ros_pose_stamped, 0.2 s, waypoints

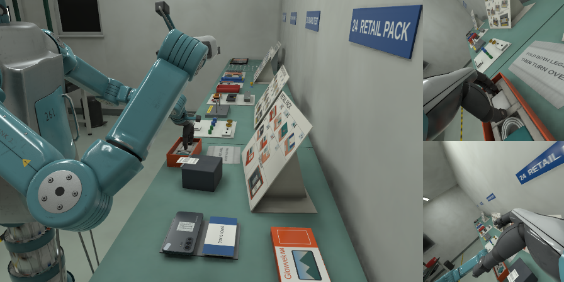R 453 -41 460, -40 90 -16, 91 41 4, 96, tips 15 -12 123, 21 106 124, 4 106 125. L 478 401 50, 0 2 -100, -30 -95 -2, 51, tips 15 -15 124, 22 -81 126, 4 -82 125. Base. Camera 410 -817 537, 13 92 -37, 99 -14 -1
right_pose: {position: {x: 0.4533, y: -0.0408, z: 0.4601}, orientation: {x: -0.403, y: -0.648, z: -0.363, w: 0.535}}
right_gripper: {position: 0.0960}
right_thumb: {thumb_x: 0.0150, thumb_y: -0.0120, thumb_z: 0.1231}
right_index: {index_x: 0.0212, index_y: 0.1056, index_z: 0.1243}
right_middle: {middle_x: 0.0040, middle_y: 0.1063, middle_z: 0.1253}
left_pose: {position: {x: 0.4776, y: 0.4012, z: 0.0499}, orientation: {x: -0.988, y: 0.154, z: 0.004, w: 0.010}}
left_gripper: {position: 0.0515}
left_thumb: {thumb_x: 0.0152, thumb_y: -0.0147, thumb_z: 0.1244}
left_index: {index_x: 0.0215, index_y: -0.0806, index_z: 0.1258}
left_middle: {middle_x: 0.0043, middle_y: -0.0816, middle_z: 0.1251}
base: {forward: 0.0000, left: 0.0000, turn_left: 0.000}

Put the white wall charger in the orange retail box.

left_gripper: {position: 0.0548}
left_thumb: {thumb_x: 0.0152, thumb_y: -0.0123, thumb_z: 0.1244}
left_index: {index_x: 0.0215, index_y: -0.0822, index_z: 0.1257}
left_middle: {middle_x: 0.0043, middle_y: -0.0816, middle_z: 0.1261}
base: {forward: 0.0000, left: 0.0002, turn_left: 0.000}
